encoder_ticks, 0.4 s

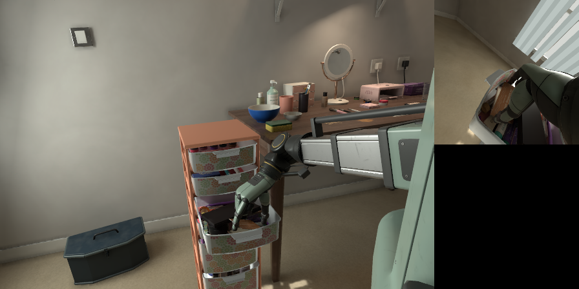R joints -53 74 88 88 47 -85 -105, 250 497 54, -17 7 -98, -84 51 18, 54, tips 15 0 125, 15 94 126, 6 44 73, -10 40 65. Torso joints 453. Camera -271 243 488, 79 52 -33, 53 -85 -7
1449,2886,88,88,2584,1084,854,54,15,0,125,15,94,126,6,44,73,-10,40,65,453

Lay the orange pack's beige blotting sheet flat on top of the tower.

1411,2968,83,83,2396,1079,947,60,15,-4,124,15,97,125,6,44,74,-10,40,66,453
